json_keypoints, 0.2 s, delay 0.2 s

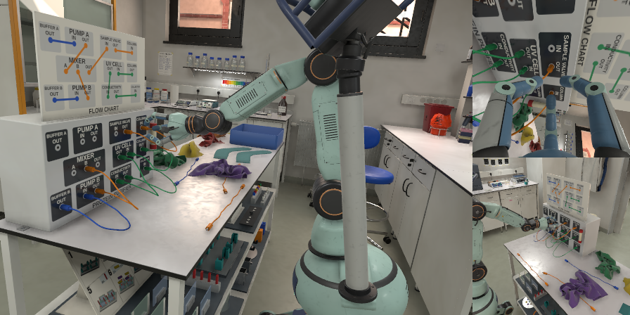R 582 7 256, 97 -6 -22, 16 -50 85, 32, tips 0 -24 147, 21 12 147, -21 12 146. Base. Camera 10 928 455, 27 -93 -25, -95 -29 8
{"arm": {"points": [465.6, 13.9, 282.4, 578.3, 19.9, 233.9, 586.7, -6.5, 278.4], "thumb": [0.0, -24.3, 146.6], "index": [21.1, 12.3, 146.8], "middle": [-21.0, 11.6, 146.2]}, "base": [0.0, 0.0, 0.000]}

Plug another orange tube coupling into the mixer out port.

{"arm": {"points": [364.5, 37.3, 267.1, 470.0, 51.2, 205.6, 485.9, 28.9, 250.2], "thumb": [0.0, -24.3, 147.0], "index": [21.7, 12.7, 146.5], "middle": [-21.1, 11.9, 146.2]}, "base": [0.2, 0.0, 0.000]}
